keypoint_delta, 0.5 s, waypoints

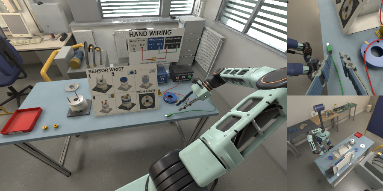R 228 597 514, -66 74 -11, -18 -2 98, 28. Base. Camera 667, 0 70 71, 100 0 0

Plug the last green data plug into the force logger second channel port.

R490513494509500485499500482 B500500500
